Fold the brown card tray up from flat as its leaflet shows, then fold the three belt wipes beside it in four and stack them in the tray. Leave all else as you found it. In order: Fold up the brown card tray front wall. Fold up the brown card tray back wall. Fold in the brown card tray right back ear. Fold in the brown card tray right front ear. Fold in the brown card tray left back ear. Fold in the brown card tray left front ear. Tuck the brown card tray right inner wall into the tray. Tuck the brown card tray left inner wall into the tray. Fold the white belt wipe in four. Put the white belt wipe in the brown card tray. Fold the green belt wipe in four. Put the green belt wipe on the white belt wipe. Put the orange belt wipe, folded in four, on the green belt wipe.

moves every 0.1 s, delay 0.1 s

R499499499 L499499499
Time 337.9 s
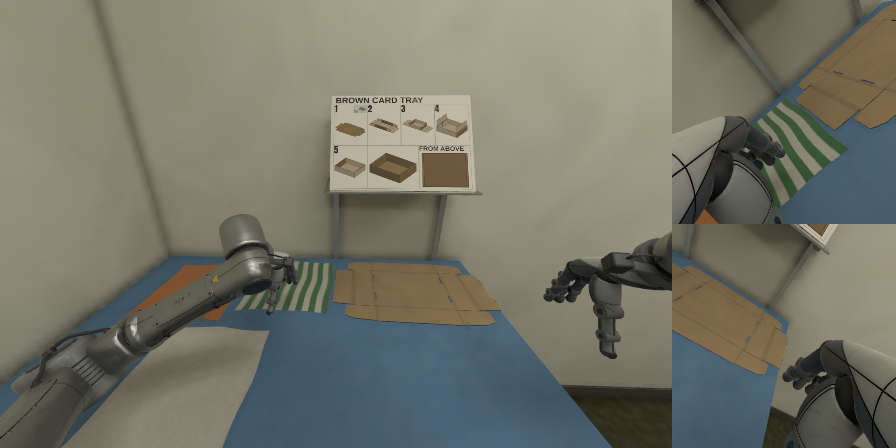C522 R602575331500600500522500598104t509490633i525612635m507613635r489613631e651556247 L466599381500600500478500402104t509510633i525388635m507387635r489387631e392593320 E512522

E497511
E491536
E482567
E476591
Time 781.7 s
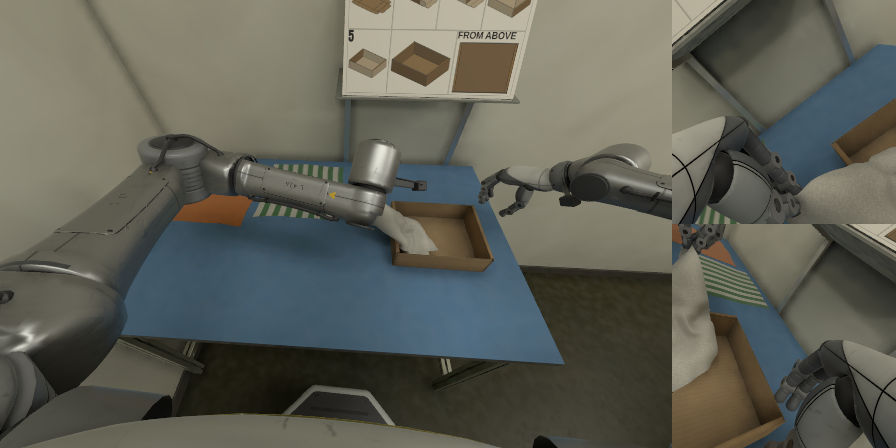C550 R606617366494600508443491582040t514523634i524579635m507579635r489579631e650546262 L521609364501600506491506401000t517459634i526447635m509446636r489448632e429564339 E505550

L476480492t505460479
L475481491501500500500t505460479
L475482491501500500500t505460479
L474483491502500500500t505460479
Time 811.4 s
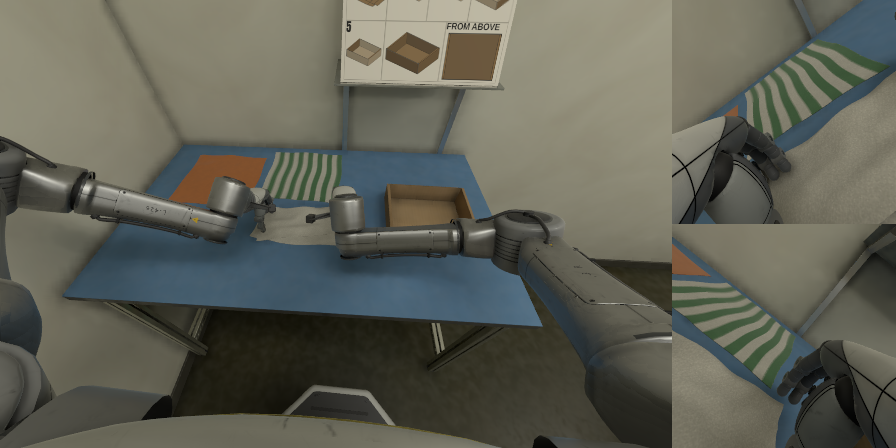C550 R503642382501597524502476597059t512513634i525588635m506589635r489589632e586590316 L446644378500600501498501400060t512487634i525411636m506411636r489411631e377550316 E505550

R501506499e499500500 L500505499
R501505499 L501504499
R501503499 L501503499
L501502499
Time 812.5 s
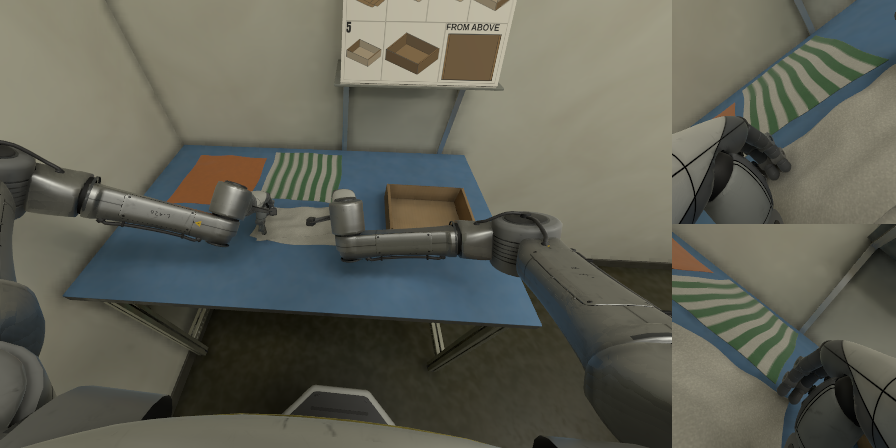C550 R503645382501597524502476597059t512514634i525588635m506589635r489589632e586590316 L446647379500600501498501400060t512487634i525411636m507411635r489411631e377552316 E505550

R499502496 L500500500500502500500t500499499
R498502494t500498500 L500500501500503500500
R497502493 L499500502501504500500
R497501493t499495500 L499500502501504500500
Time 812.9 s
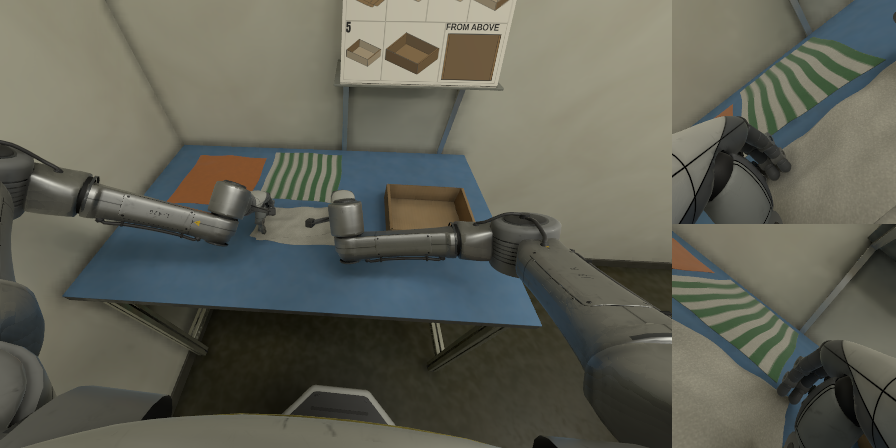C550 R502645381501597524502476597056t513516634i525588635m506589635r489589632e585591316 L446647379500600502494502400059t512487633i525411636m507412635r489411631e377552316 E505550

R497501493 L499500502500504500500m499499500
R498501492t499494500 L499500502500504500500
R498501492t499493500 L499500502500504500500e502497502
R498501492 L498500502500504500500t500499501
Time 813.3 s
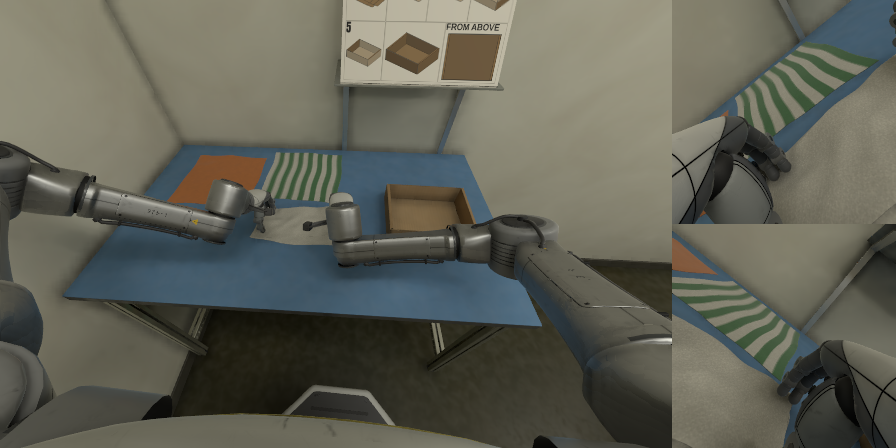C550 R501645378501597524502476597057t513516634i525588635m506589635r489589632e585592315 L445647380500600501488501401059t512487633i525412636m506412635r489411631e376551316 E505550

R497501493t499492500 L498500503500504500500
R497502493 L499500502500504500500m500498501
R497502493t499493499 L499500503500504500500m500498500
R498502492 L499500503500504500500t500498500
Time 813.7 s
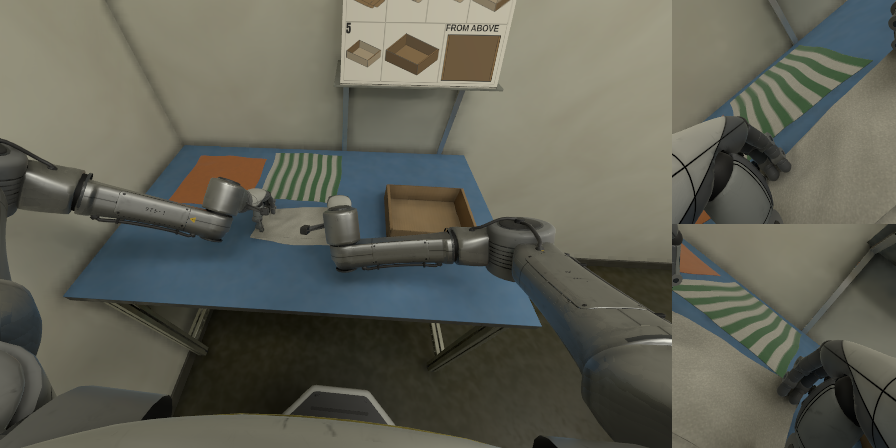C550 R499645376501597524502476597058t513514634i525588635m506589635r489589632e584593315 L445647382500600501482501402060t512488634i525412636m506412635r489411631e376550316 E505550

R498501492t499493500 L499500502501504500500
R498501493t499493500 L499500501501503500500m501498501
R498501495 L499500501
Rt499494500 L500500500500501500500
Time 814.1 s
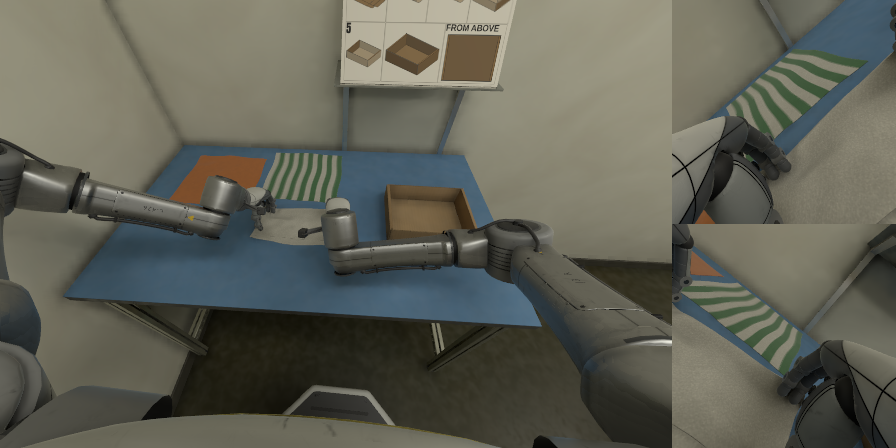C550 R499645374501597524502476597060t512512633i525588635m506589635r489589632e584594314 L444647383500600501478501402060t512487634i525412636m507411635r489411631e376550315 E505550

Lt500498500
hold
Rt499495501
R501500498t499493501i500502500m500502500r500502500 L501499500t500500499i500498500m499496501r500498500
R501494498t498489500i500506500m500505500r500506500 L501494500t499504500i500494500m499492500r500494500
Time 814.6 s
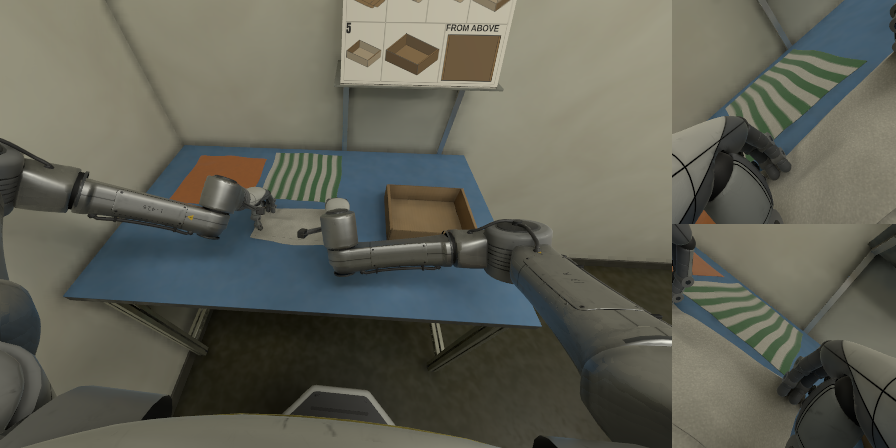C550 R498645374501597524502476597061t512512634i525589635m506589635r489589632e584594314 L444647383500600501477501403060t512487634i525411636m507411636r489411631e376549315 E505550

R500487499501499500500t498485499i500509500m500509500r500509500e502492505 L501487499500501500500t499509500i500491500m499487500r500491500
R500483502500494500500t498487499i500510500m500510500r500510500 L503484496501505500500t498512500i500490500m500485499r500490500
R499484504499488500500t499494500i500510500m500511500r500510500 L504485493501510500500t498512500i500490500r500490500
R499489505498485500500t499496500i500510500m500510500r500511500 L505489491501513501500t498511500i500490500m500493500r500490500
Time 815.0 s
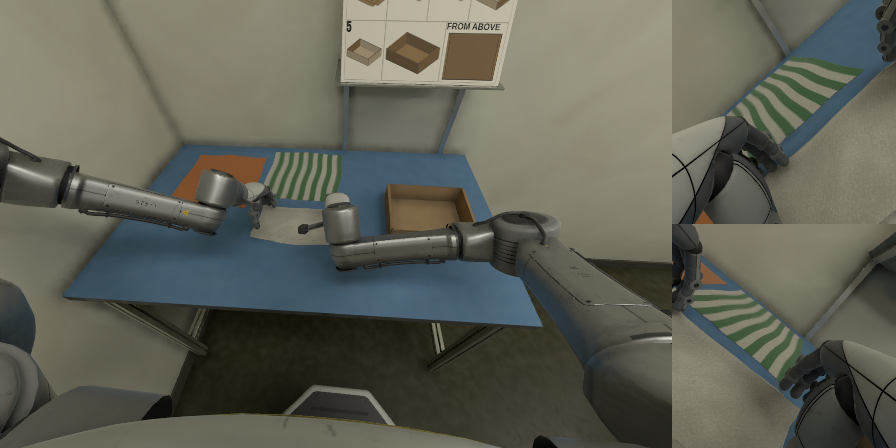C550 R498639375499597523493477597089t510495633i525601636m506601636r488601632e587589316 L445641381500600502470502405086t510499634i525399636m506395635r488398632e374545313 E505550

R498492506497483500500i500508500m500508500 L506493491501514501500i500493499r500492500
R498494507497483500500i500504500 L506495492501514500500m500498500
R498495508497483500500e510480505 L505495491500515500500
R498495507497483500500e510478505 L505494491500515501500i500499500
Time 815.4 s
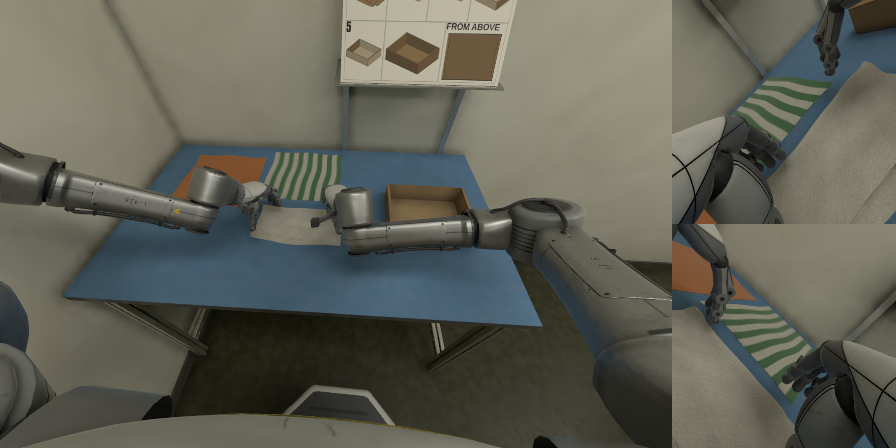C550 R496637377495598518468481593099t509494634i525609636m506609636r488609632e592581318 L447639378500600504450503413098t509506634i525392635m506391635r488391632e373542312 E505550

R499494507498483500500e508479505 L506494491501514501500
R499494506498483500500 L506495491501514500500
R498494507497483500500 L505495491500515500500
R497494507497483500500 L505494491500515500500
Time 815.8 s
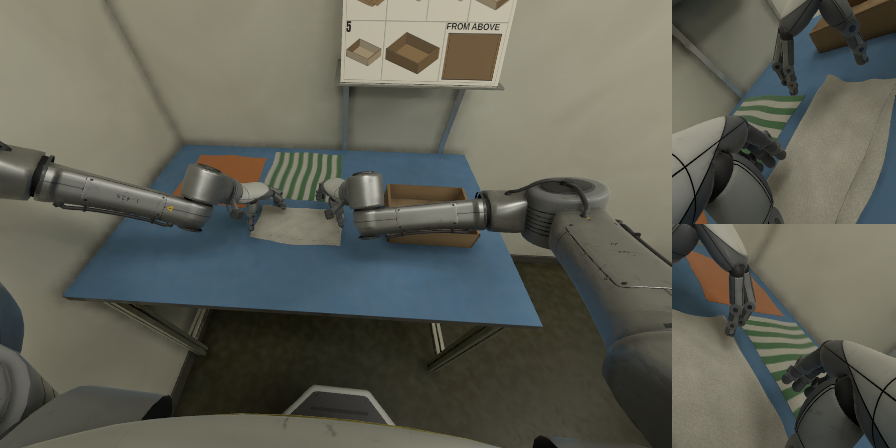C550 R495635381492599513446485583099t509493634i525609636m506609636r488609632e594572320 L449637375500600505432503427099t509506634i525391635m506391635r488391632e373538311 E505550

R498494507497483500500 L506495491501514501500
R499494507497483500500 L506495491501514501500
R498494507497483500500 L506495491500515500500
R495496506498483500500 L508496490500515500500
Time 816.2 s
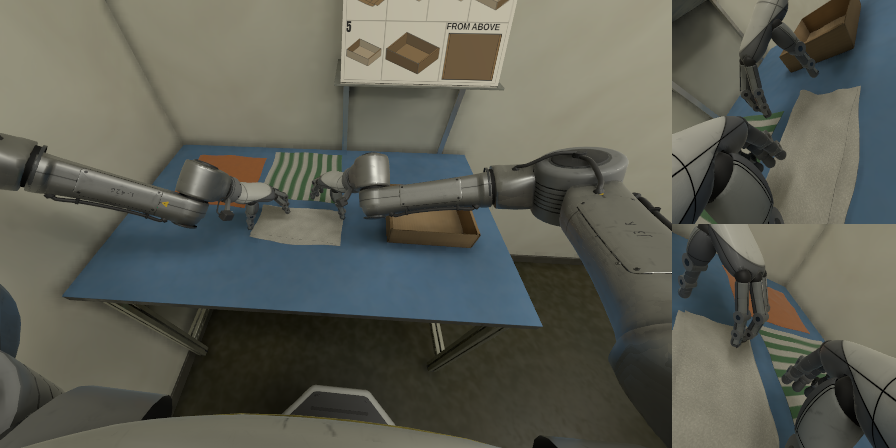C550 R494633384490599506426489566099t509493634i525609636m506609636r488609632e592559324 L451635371500600506418504443099t509506634i525391635m506391635r488391632e374533312 E505550

R491497505498483499500e470457514 L509498491500514501500
R489499504498486499500e461453514 L510500492500512501500
R488499504499488499500e456458511 L510501493500511500500e509497508
R488500505500489498500e456470508 L512502492500510500500e512500510
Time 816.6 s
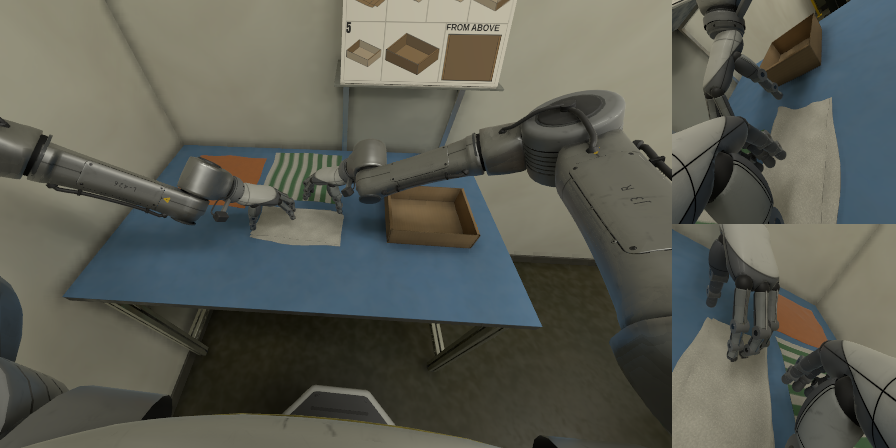C550 R489634386490600501413491548099t509493634i525609636m506609636r488609632e578542329 L455636368501600507408503460099t509506634i525391635m506391635r488391632e378530315 E505550

R485500504501488498500e471502505 L514502491500512500500e515498513
R480500502500485498500 L515502491500514500500
R481503501498483497500 L516504490500515500500
R482503503499482497500 L517504490500515500500
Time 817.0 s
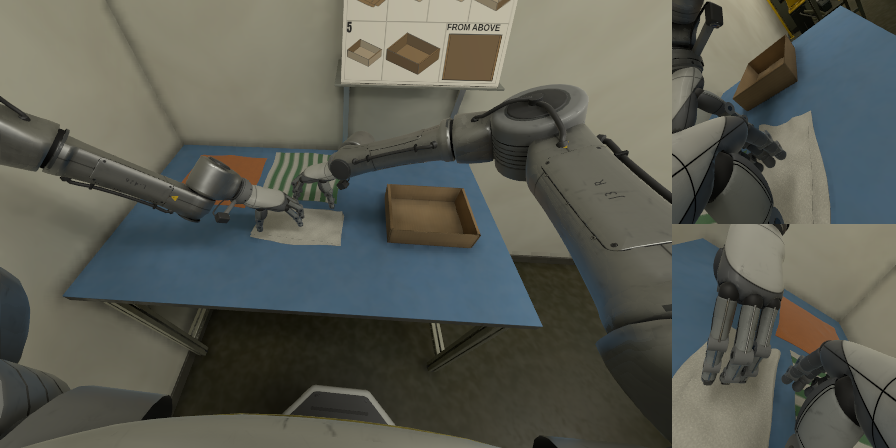C550 R481634388494600499404494529099t509493634i525609636m506609636r488609632e570550330 L461637365503600507402504479099t509506634i525391635m506391635r488391632e383530319 E505550

R480504503500482498500 L516506491500514501500
R479506502500484498500 L516508492500512500500
R483508501500489499500 L514510495500509500500
R488509499501493499500 L509510497500505500500
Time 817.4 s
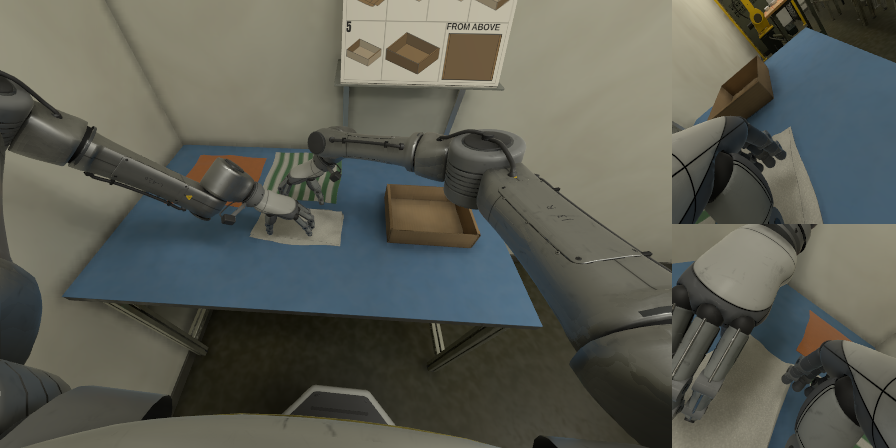C550 R473637390496600497400497506099t509493634i525609636m506609636r488609632e555561329 L468641362503600506400504497099t509506634i525391635m506391635r488391632e390531324 E505550

R495505499 L506505498
hold
hold
R501498498
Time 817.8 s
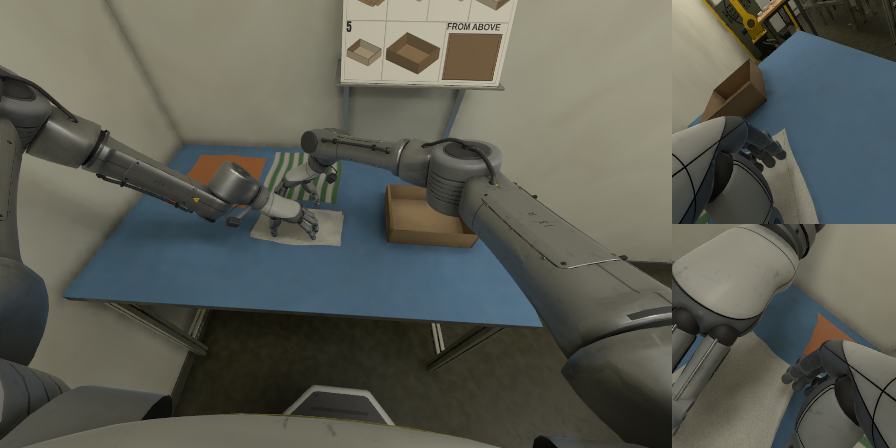C550 R471639390497600498400497503099t509493634i525609636m506609636r488609632e552563329 L469642362503600506400504498099t509506634i525391635m506391635r488391632e391533325 E505550

R501499498 L500500499
R501504498500502500500 L500502500
R501509498500504500500 L500504500
R501511498 L500506499500501500500
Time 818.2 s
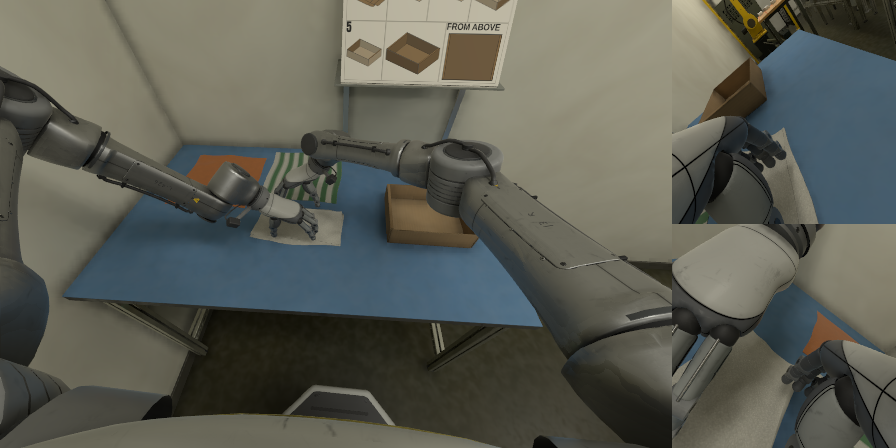C550 R471641390497600498400497506099t509493634i525609636m506609636r488609632e552564329 L469644362504600506400504498099t509506634i525391635m506391635r488391632e391534325 E505550

R501510498500502500500 L500506499
R501509498 L501505499
R501508498 L501505499
R501506498 L500504498
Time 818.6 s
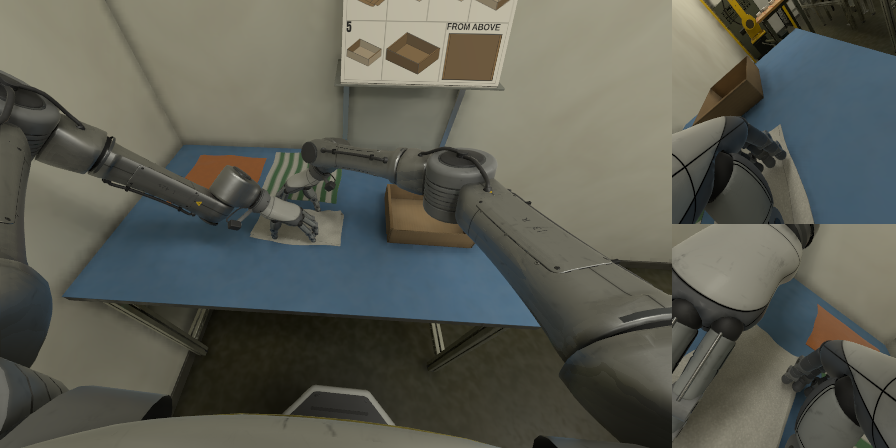C550 R471646390497600497400497508099t509493634i525609636m506609636r488609632e550567328 L469646362504600506400504499099t509506634i525391635m506391635r488391632e391536326 E505550

R501503499 L500503499
R501501498 L501502499
R501501498
Re493500499
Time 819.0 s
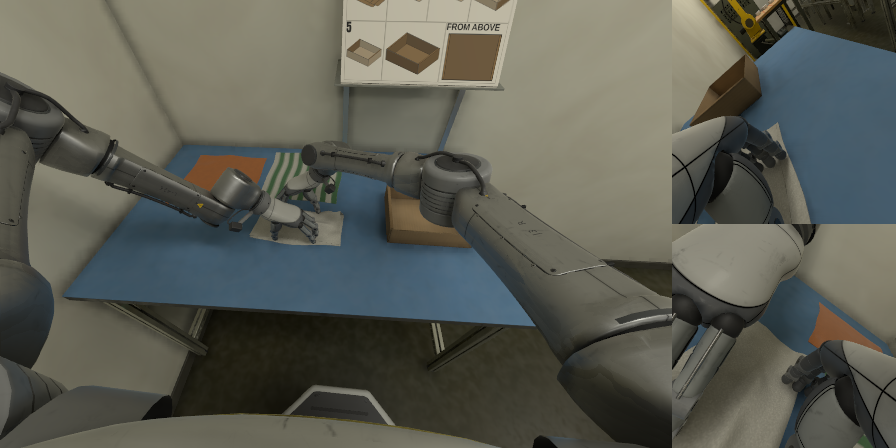C550 R471647390497600497400497508099t509494634i525609636m506609635r488609632e549568328 L469647362503600507400503499099t509507634i525391635m506391635r488391632e391537326 E505550

L500501499
Lt500500499
hold
Rt500503500i500499500m500499500 Lt500499500i500503500m500502500r500501500
